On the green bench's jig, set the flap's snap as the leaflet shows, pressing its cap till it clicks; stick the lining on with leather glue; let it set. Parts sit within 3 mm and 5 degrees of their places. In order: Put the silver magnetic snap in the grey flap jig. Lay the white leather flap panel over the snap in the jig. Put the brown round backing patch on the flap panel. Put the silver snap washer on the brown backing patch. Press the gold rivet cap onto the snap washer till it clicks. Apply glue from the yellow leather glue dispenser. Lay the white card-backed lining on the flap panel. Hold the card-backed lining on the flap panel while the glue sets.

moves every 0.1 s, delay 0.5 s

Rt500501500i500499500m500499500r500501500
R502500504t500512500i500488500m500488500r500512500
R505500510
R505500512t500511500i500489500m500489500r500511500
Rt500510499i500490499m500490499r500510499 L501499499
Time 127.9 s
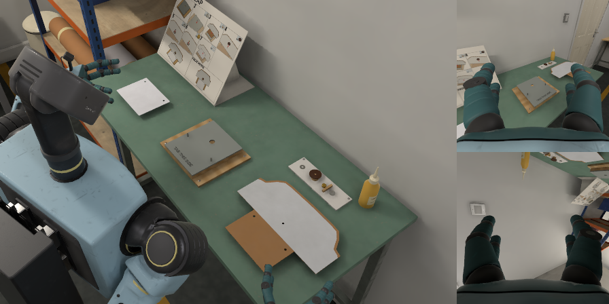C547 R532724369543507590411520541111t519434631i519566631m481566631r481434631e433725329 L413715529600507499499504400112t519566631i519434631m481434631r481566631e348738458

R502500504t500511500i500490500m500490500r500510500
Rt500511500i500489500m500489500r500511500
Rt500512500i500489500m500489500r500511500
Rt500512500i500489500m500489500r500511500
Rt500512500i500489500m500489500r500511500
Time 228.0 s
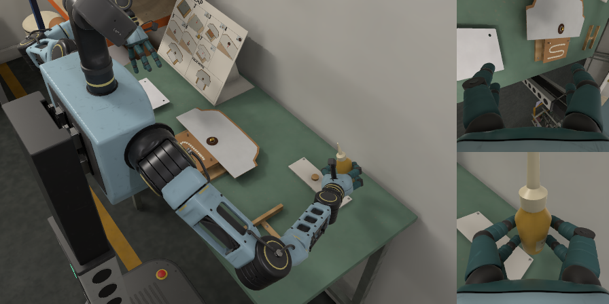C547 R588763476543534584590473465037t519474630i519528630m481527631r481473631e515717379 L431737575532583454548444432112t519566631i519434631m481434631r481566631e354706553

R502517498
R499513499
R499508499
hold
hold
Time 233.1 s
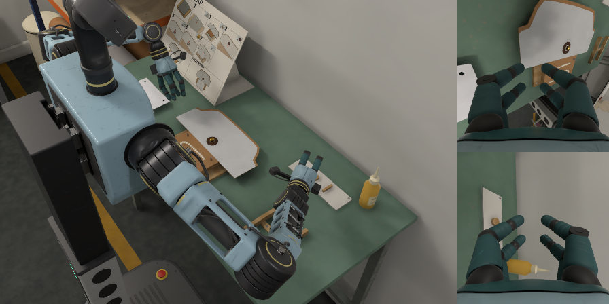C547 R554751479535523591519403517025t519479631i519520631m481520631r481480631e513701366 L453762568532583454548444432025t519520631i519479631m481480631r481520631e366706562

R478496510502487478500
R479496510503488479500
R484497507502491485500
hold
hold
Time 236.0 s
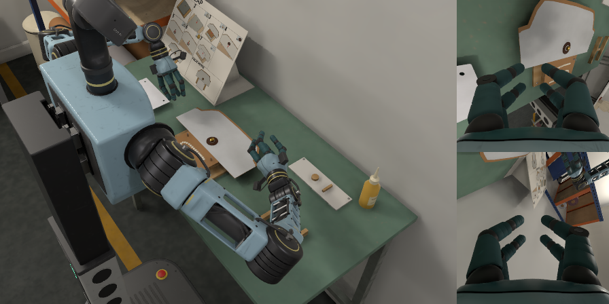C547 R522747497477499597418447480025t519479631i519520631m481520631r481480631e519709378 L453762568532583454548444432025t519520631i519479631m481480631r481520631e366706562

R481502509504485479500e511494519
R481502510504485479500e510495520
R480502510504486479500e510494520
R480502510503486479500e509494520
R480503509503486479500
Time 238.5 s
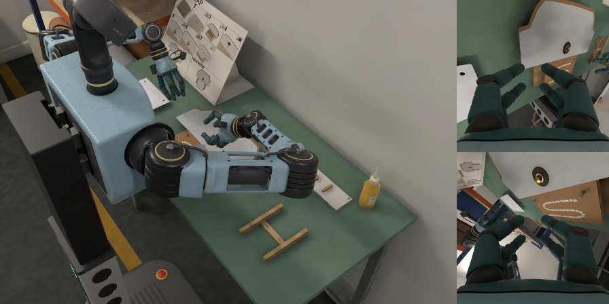C547 R482756518440561552490559420025t519479631i519520631m481520631r481480631e533691421 L453762568532583454548444432025t519520631i519479631m481480631r481520631e365706562

R478506509505488478500e463448555
R479506508504489479500e451444556
R482506506504490481500e444447551
R486505504503492484500
R492503501502495489500
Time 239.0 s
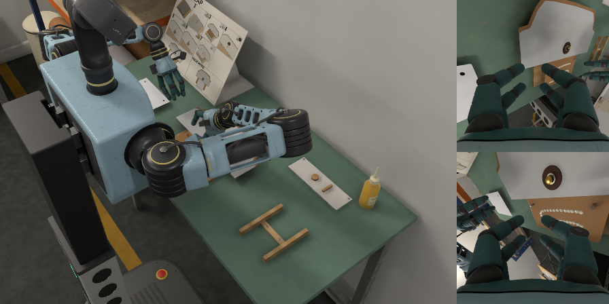C547 R474759522453574547522562425025t519479631i519520631m481520631r481480631e528676439 L453762568532583454548444432025t519520631i519479631m481480631r481520631e365706562

hold
hold
hold
hold
hold
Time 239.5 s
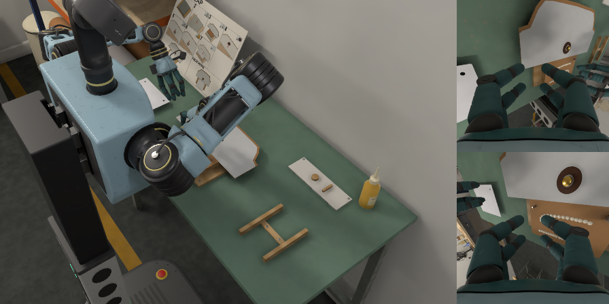C547 R468762526466582546546557432025t519479631i519520631m481520631r481480631e509656458 L453762568532583454548444432025t519520631i519479631m481480631r481520631e365706562

hold
B497505500
B493514500
B488525500
B483534500
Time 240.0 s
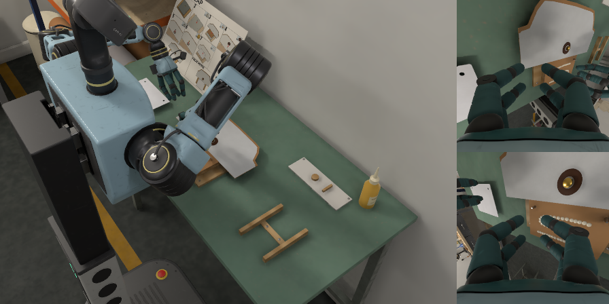C547 R468762526467583546547556432025t519479631i519520631m481520631r481480631e506654460 L453762568532583454548444432025t519520631i519479631m481480631r481520631e366706562

B478542500
B475548500
B473552500
B472554501
B472555501
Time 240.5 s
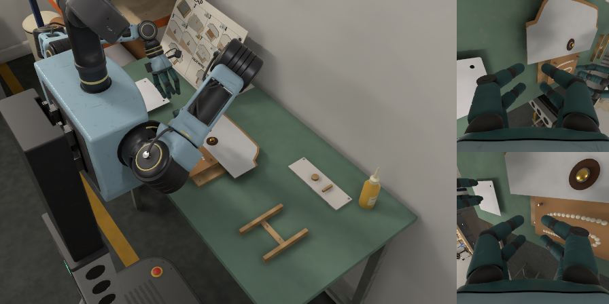C547 R459762530467583546547556432025t519479631i519520631m481520631r481480631e496654465 L444761573532583455548444432025t519520631i519479631m481480631r481520631e356706567

B473554500
B475550500
B477544500
B481537500
B485529500
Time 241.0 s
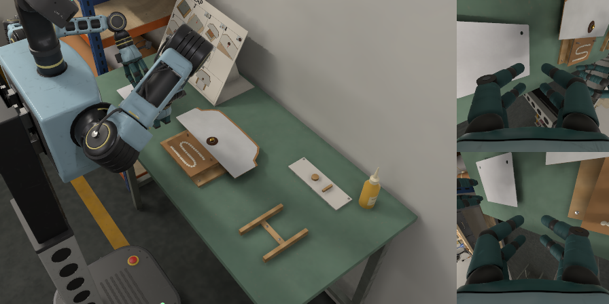C547 R430762545467583545548556432025t519479631i519520631m481520631r481480631e469654480 L415762588533583454548444433025t519520631i519479631m481480631r481520631e328706582

B490519500
B496509500
hold
hold
hold
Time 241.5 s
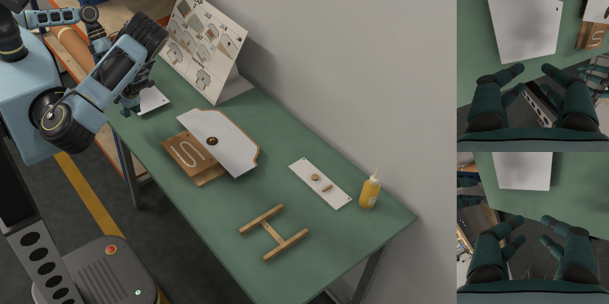C547 R408762557467583545548556432025t519479631i519520631m481520631r481480631e447654491 L393762600533583454548444433025t519520631i519479631m481480631r481520631e306706594

hold
hold
hold
hold
hold
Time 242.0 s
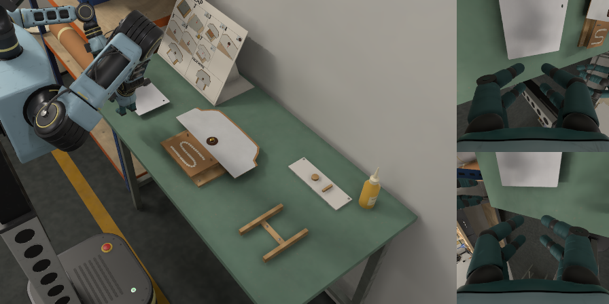C547 R407762558467583546547556432025t519479631i519520631m481520631r481480631e445654492 L392762601532583454548444432025t519520631i519479631m481480631r481520631e304706595

R506508503 L500512498
R511518508 L499526499
R518529514 L498538500
R524535516 L499542500
R524535514 L499537499
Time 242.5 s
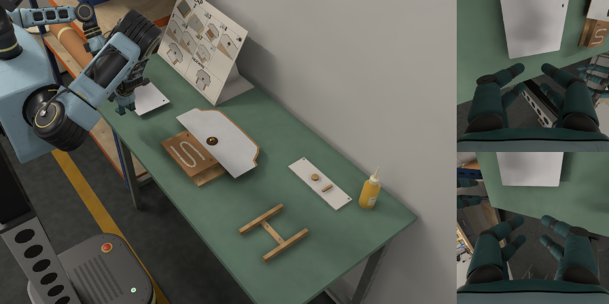C547 R406762558467583545548556432025t519479631i519520631m481520631r481480631e445654493 L391762601533583454548444433025t519520631i519479631m481480631r481520631e304706595

R520532510 L499530498
R513526506 L499524498
R507522503 L499520498
R503519501 L501515497
R501517501501500499500 L504510494
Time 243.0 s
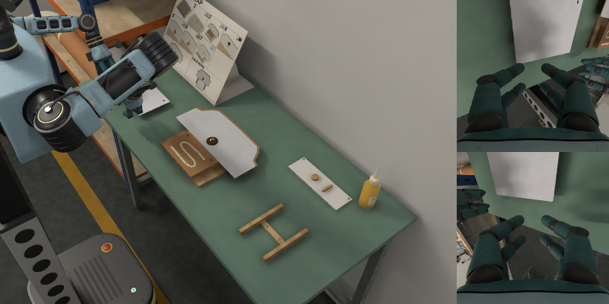C547 R413772564467583545548556432025t519479631i519520631m481520631r481480631e455673489 L391775601533583454548444433025t519520631i519479631m481480631r481520631e306713593

R498513502 L505505492
R496508504 L506502491t500494500i500506500m500505500r500495500
R494504505 L504500492i500510500m500509500
R494501506 Li500505500m500504500r500495500
Lt500494500i500505500m500504500r500495500
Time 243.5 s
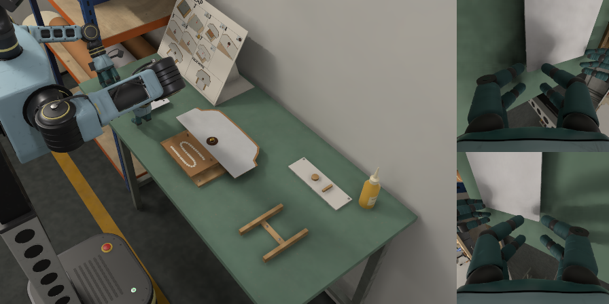C547 R416781566467583545548556432025t519479631i519520631m481520631r481480631e456684488 L391783601533583454548444433025t519520631i519479631m481480631r481520631e308717591

Lt500499500i500499500m500504500r500495500
Lt500496498i500507497m500505498r500495498
Rt500505500i500494500m500495500r500506500 Lt500493496i500514494m500510496r500490495
R499499499t500510500i500490500 Lt500490495i500519491m500514493r500486493
Ri500501500m500495500 Li500518493m500511495r500489495
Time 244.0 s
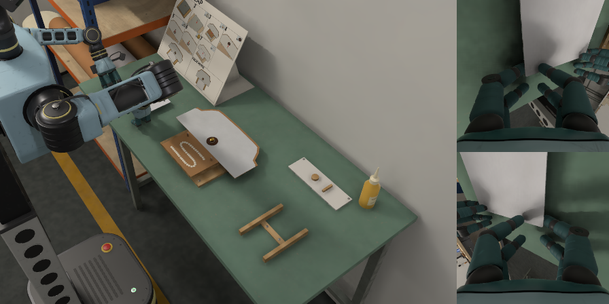C547 R414784568467583546548556433025t519479631i519520631m481520631r481480631e454687490 L393783598533583454548444433014t519515632i519485631m481486631r481515631e308718590

Rt500504500i500502499m500495500r500506500 L500500498t500491497
Rt500499500i500502499m500495500r500505500
Rt500501500i500493498m500498499r500503499
Rt500506498i500486497m500493497r500507497
Rt500510496i500480494m500488494r500512494
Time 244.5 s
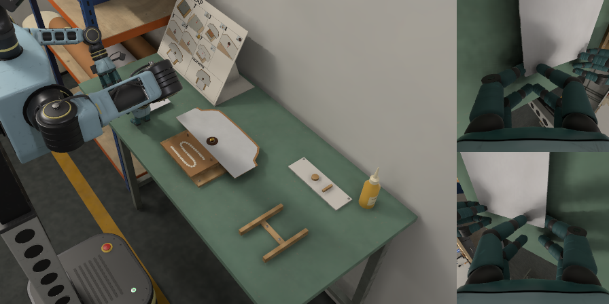C547 R414784568468583546548556433015t519487631i519519632m481516631r481484631e454687490 L393783598533583454548444433010t519512630i519486631m481494628r481506628e308718590

Rt500511496i500480493m500487494r500513494
Rm500491496r500509495
Rt500509496
hold
hold
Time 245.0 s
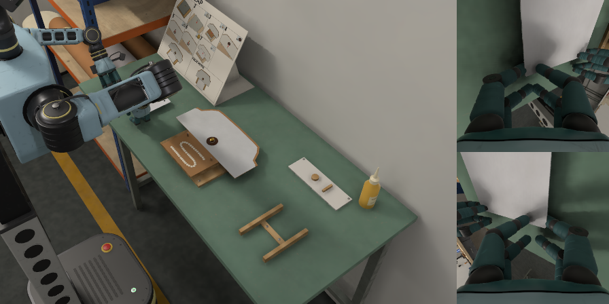C547 R414784568467583546548556433014t519488631i519519631m481508629r481493629e454687490 L393783598533582454548443433009t519512630i519486631m481494628r481506628e308718590

R500486497 L501485497
R502474493t500506498 L503473493
R509468482 L510467481t500494498i500518491
R516472469 L518471469
R523481459 L525480458
R527490453 L528489452
R528496450 L530495449
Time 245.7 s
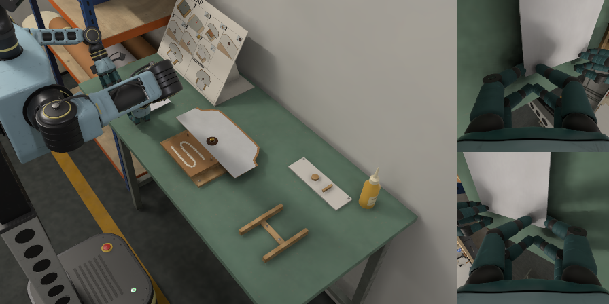C547 R415782568467582546548557433011t519491629i519519631m481506628r481494628e455684490 L393782598533582454548443433009t519511630i519486632m481494628r481506628e308716591

R528499449 L530498449
R528500449 L530499448
R528500448 L530499448
R528500448e523512438 L530499448
R528500448e521519427 L530499448
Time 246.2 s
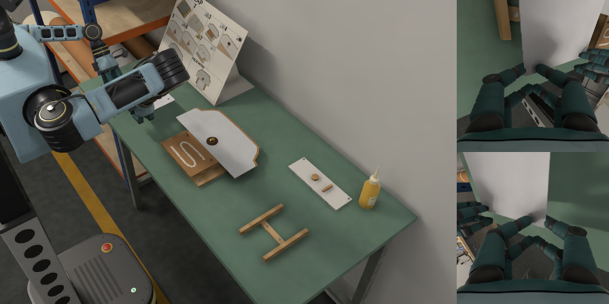C547 R422773555467582547548557433011t519491629i519518631m481506628r481494628e462672479 L400773585533583454548444433009t519511630i519486631m481494628r481506628e310718591

R528501448i500481492e515527422 L530499448
R529501448e508528419 L530499448
R529501448e499526421 L530499448
R529501449e491526425 L530499448
R529501449e485521429 L530499448t500495499i500520491
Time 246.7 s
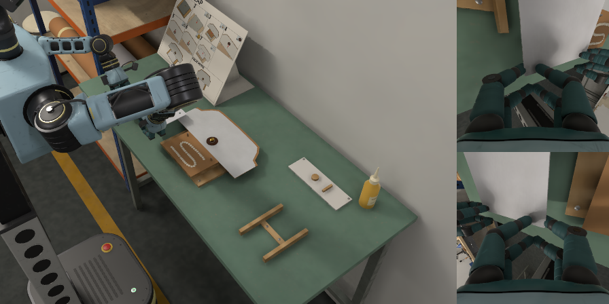C547 R434773535467582547548557433010t519491629i519518631m481506628r481494628e471673456 L412773565533583454548444433009t519511629i519486631m481494628r481506628e318727587

R529501449t500505499e481515437 L530499449
R530502448 L530500449
R529503450498500499500 L530502450
R527506455 L528504455
R524507463 L525506462
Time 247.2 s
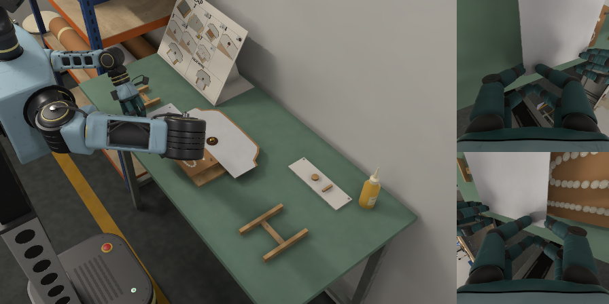C547 R445773515467582547547557433010t519491629i519518631m481506628r481494628e470684424 L424773544533583454548444433009t519511629i519485631m481494628r481506628e332736580

R516506475 L517505475
hold
hold
hold
R498501500
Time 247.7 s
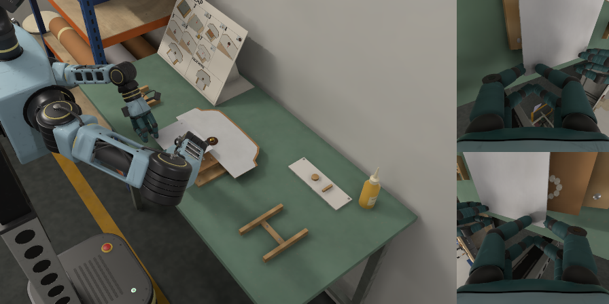C547 R456774495468582547547557433011t519491629i519519631m481506628r481494628e462686406 L435774525533583454548444433009t519511630i519485631m481494628r481506628e346741571

hold
Rt500504499i500479491 Lt500496499i500520490
R497502501 L498502501
R495503502498500499500 L497504503500501500500
R494504503498501499500 L496506503500502500500
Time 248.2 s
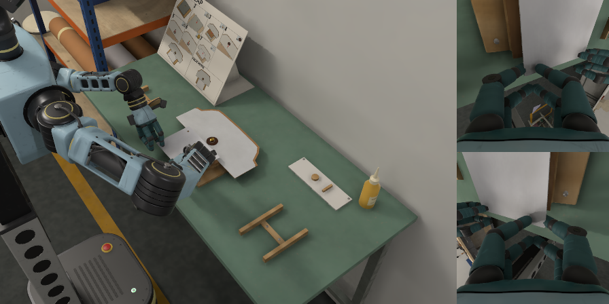C547 R460775490467582547547557433011t519491629i519519632m481506628r481494628e460686404 L438775520533583454548444433009t519511630i519486631m481494628r481506628e348742568

R494505503 L496507503
R495507502 L497508502
R496508501 L498508501500501501500
R497508501e502505504 L498509500
R498508501 L499508500
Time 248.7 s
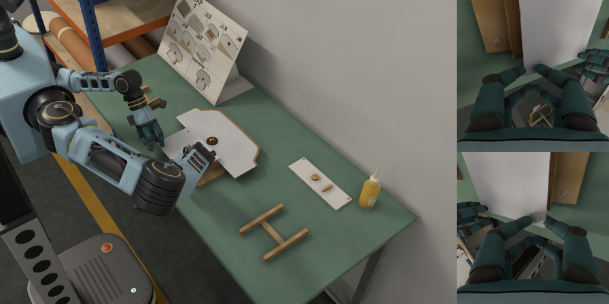C547 R459776490468582547547557432011t519491629i519519632m481506628r481494628e460686404 L438775520533582454547443433009t519511630i519486631m481494628r481506628e347742569

R498508501 L499508500
R498508501 L499508500
L499507500
R498504501
Rt500507498i500481493
